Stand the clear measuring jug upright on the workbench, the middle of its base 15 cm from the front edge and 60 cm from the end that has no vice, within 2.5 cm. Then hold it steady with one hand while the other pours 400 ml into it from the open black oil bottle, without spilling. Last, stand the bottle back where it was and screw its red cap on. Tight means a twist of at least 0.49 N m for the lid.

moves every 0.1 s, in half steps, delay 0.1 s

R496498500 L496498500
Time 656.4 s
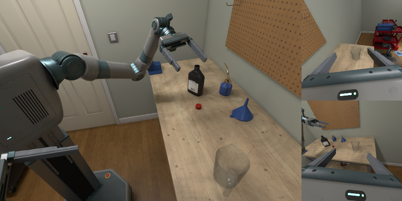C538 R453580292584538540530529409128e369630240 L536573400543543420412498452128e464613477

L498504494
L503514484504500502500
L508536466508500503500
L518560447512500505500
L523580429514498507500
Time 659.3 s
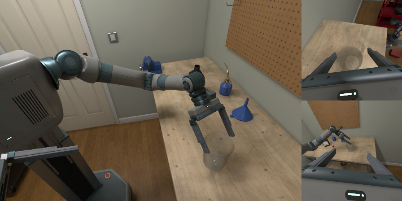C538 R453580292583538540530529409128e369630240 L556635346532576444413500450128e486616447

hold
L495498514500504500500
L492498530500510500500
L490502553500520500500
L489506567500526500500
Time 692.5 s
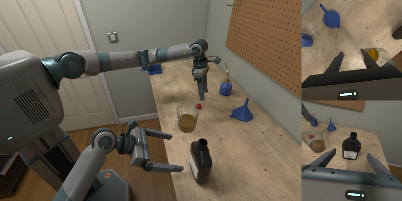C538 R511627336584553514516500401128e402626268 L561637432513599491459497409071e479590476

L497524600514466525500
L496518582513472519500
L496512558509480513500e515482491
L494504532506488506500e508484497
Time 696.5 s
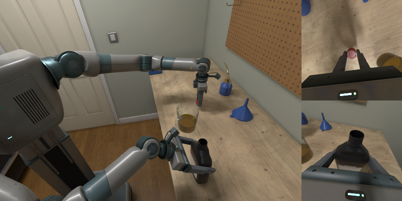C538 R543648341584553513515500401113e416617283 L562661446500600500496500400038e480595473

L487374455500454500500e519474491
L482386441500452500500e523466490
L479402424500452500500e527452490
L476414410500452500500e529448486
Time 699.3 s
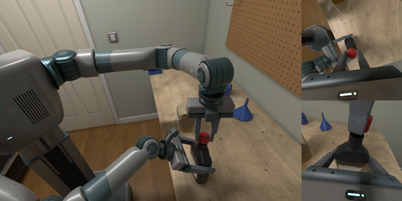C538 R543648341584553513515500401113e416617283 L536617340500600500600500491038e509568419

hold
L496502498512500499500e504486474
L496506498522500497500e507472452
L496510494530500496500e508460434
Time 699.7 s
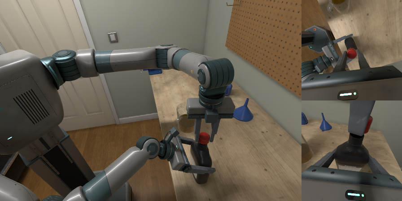C538 R543648341584553513515500401113e416617283 L536618340500600505600501491038e510566416

L496510494530500496500e506464434
L496508498524500498500e503470450
Re502494506 L498506504e502478470
Re502498504 L497504510e500482494
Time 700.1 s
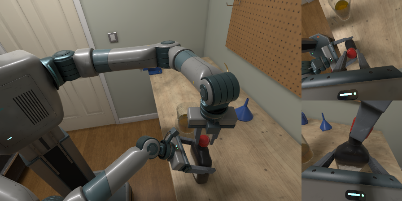C538 R543648341584553513516500401113e416616284 L536620339502598520600500491038e510561408

L499500512496500500500e499486514
L497500510486500501500
L498502504476500500500
L498508502470500502500
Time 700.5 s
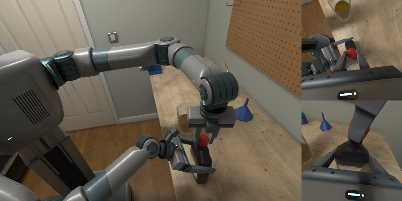C538 R543648342584553513515500401113e417617284 L536620341501599514600500491038e510559413

L496512500472500500500
L498518498480500501500
L496520496
hold
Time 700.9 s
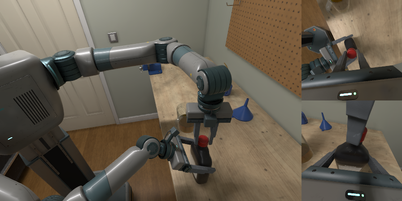C538 R543648341584553513515500401113e416617283 L536623341500600500600500491038e509562421

L496506496
hold
L498500500
hold
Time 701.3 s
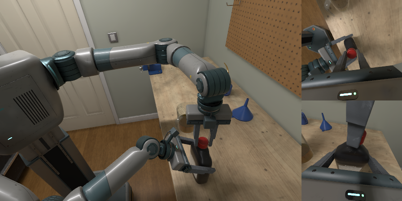C538 R543648341584553513515500401113e416617283 L536624340500600500600500491038e509563421

hold
L498502500
L498504500500504500500
L498506500500524500500
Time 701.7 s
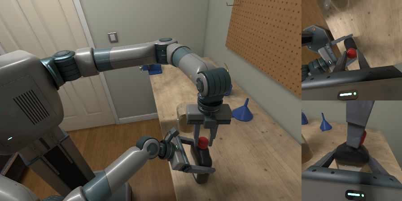C538 R543648341584553513515500401113e416617283 L536624340500600500600500490038e509563421

L498506500500548500500
L498506500500580498500
L498506500500606500500
L498504500500626500500
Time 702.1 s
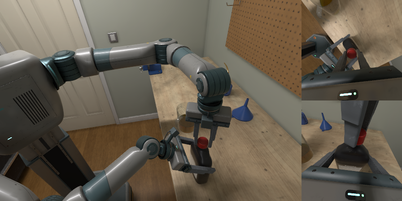C538 R543648341584553513515500401113e416617284 L536624340500600500589500454038e509563421

L498504500500636500500
L498504500500642500500e500500498
L498504500500644500500
L498504500500644500500
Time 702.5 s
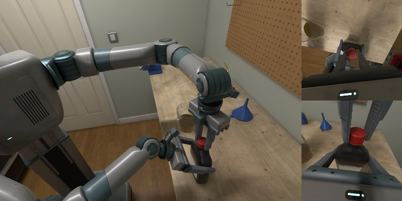C538 R543648341584553513515500401113e416617284 L536624340500600500529500404038e509563421

L498504500500644500500
L498504500500644500500
L498504500500644500500
L498502500500644500500e500500498
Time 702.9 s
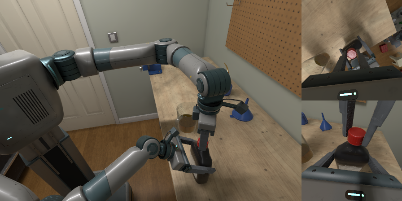C538 R543648341584553513515500401113e416617284 L536624340500600500449500414038e509563421

L498502500500644500500
L498502500500644500500
L496502500500644500500
L496502500500644500500
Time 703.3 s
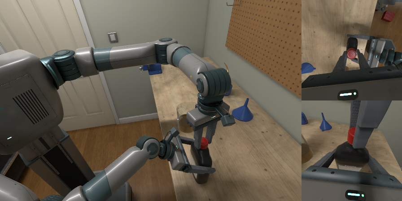C538 R543648341584553513515500401113e416617284 L536625340500600500402500480038e509563421

L496502498500644500500e502496494
L498502498500644500500
L498502498500644500500
L498500500500644500500
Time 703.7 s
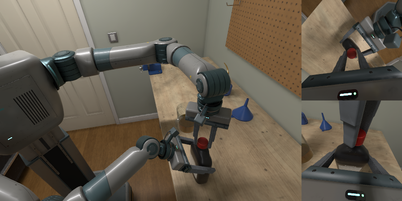C538 R543648341584553513515500401113e416617283 L536625340500600500419500559038e509562421

L498500500500642500500
L498500500500634500500
L498500500500620498500
L498500500500600498500
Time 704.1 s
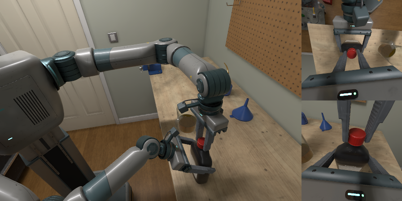C538 R543648341584553512515500401113e416617284 L536625340500600500483500599038e509563421

L496500500500584498500
L496500500500566500500
L496500500500552500500e502494494
L496500500500536500500
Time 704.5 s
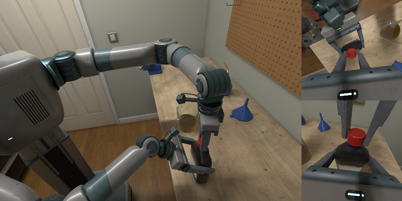C538 R543648341584553510512500401113e416618285 L536625340500600500521500598039e509563421

hold
hold
hold
R498498502
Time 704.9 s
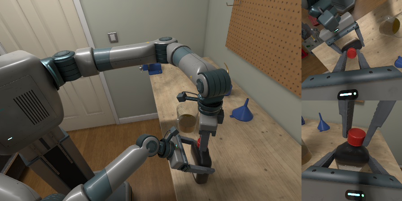C538 R543648341584553510511500401113e416618285 L536625340500600500527500596038e509562421

hold
R498498502500490500515
hold
hold
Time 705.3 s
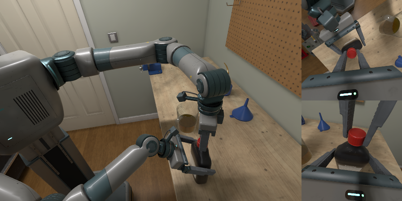C538 R543648341584552511513499401128e416618285 L536625340500600500530500595038e509562421

hold
hold
hold
R490494499
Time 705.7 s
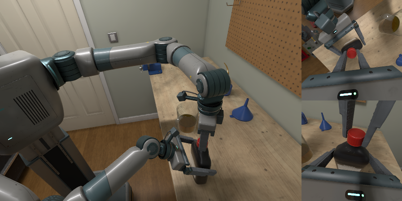C538 R543648341584553513515500401128e416617284 L536625340500600500531500595038e509562421

R478486497
R454472493 L502492500
R429454489e477504450 L512480503
R407440486e470504436 L529460514500498498500
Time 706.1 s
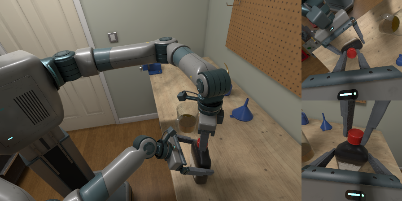C538 R537645340584553513515500401128e414618279 L537625341499600500531500595038e509562421

R393430483e467502432 L550434531500496498500
R385428482e466502434 L562432558500492498500
R387428482e470498440 L568444589500488500500
R403438485 L565466611500484500500
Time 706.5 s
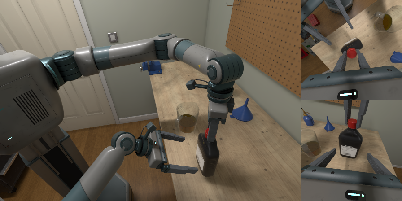C538 R519633338584553513515500401128e408619267 L547615348500600500528500596038e509557425

R427454489 L562482622500482498500
R452470493 L560488624500482498500
R474484496 L560492624500482498500
L556492624502482500500
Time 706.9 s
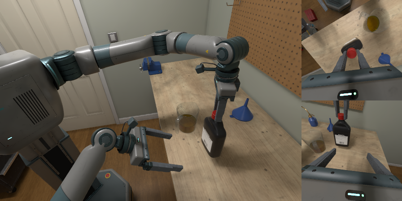C538 R510627336584553513516500401128e405618263 L558613369500600499517501598038e506557436

L554492626502482500500
L549492630502482498500
L543490631500484498500
L537492635500484498500
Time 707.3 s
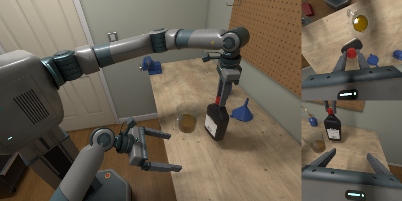C538 R509627336584553513516500401128e405618262 L568613390500600500507500600038e503558445

L529492634500484500500
L523494636502482500500
L515494637502482500500
L509494639502484498500
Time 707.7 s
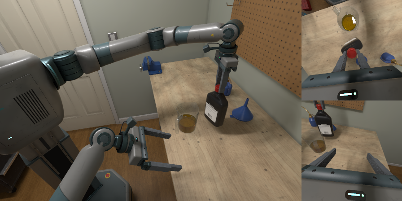C538 R509627336584553513516500401128e405618262 L573613413500600500497500600038e499558454

L501494638500484498500
L493494638500484498500
L487496639500484500500
L483496639502486500500
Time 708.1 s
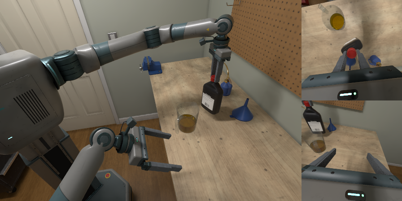C538 R509627336584553513516500401128e405618262 L574613437500600500488500599038e493558464

L477496639502486500500
L473496636502486500500
L471496636500486500500
L471496636500486500500
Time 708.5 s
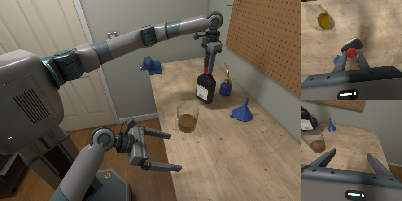C538 R509627336584553513516500401128e405618262 L571613461500600500480500598038e487559473

L471496636500486498500
L471502628502488498500
L474514613502490500500
L478528587502492500500
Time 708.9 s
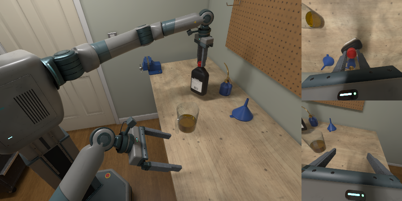C538 R509627336584553513516500401128e405618262 L567614483500600500473500596038e482559478

L484542559
L490548533
L493546516
L494534506
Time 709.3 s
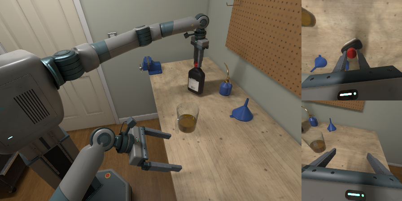C538 R509627336584553513516500401128e405618262 L566623491500600500471500596038e480561480

hold
L494502500
hold
hold
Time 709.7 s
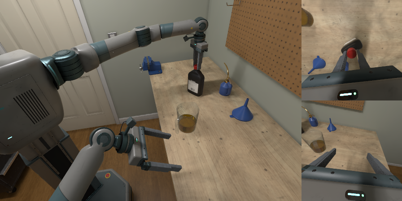C538 R509627336584553513516500401128e405618262 L565625491500600500471500596038e480561481

L496502500500498500538
hold
hold
L496496498
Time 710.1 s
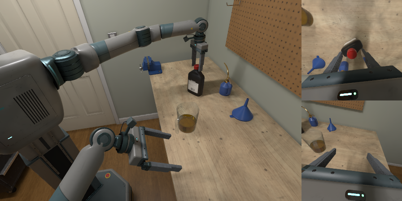C538 R509627336584553513516500401128e405618262 L565626491500600500470500595076e480561481

L496492498
L496480498
L494462498
L488432495500498496500
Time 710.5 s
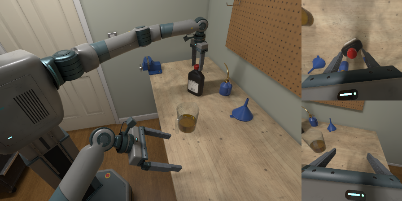C538 R509627336584553513516500401128e405618262 L565623491500600500470500595076e480561480

L479408489503494492500
L463416483507488484500
L452438475509484479500e423506567
Re502500502 L440460470510480473500e405518574
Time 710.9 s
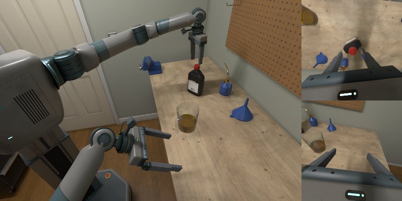C538 R509627336584553513516500401128e405618262 L561610489508600504465499594076e472560488

L432470465510478469500
L428474461510476465500
L425476459512476465500
L432476461510478469500
